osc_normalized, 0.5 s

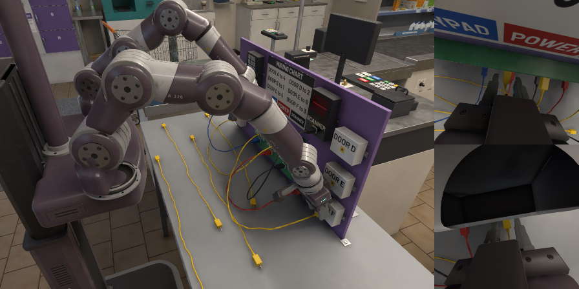R 585 -325 941, 43 0 -90, -1 -100 0, 34. L 587 8 1027, 42 0 -91, -1 -100 -1, 34. Base. Camera 107 -747 1537, 31 78 -55, 93 -37 0

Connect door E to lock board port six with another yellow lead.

[-0.309, 0.032, 0.256, 0.138, -0.069, -0.427, 0.86, -0.330, 0.235, 0.435, 0.000, -0.009, 0.286, 0.28, 0.000, 0.000, 0.000]
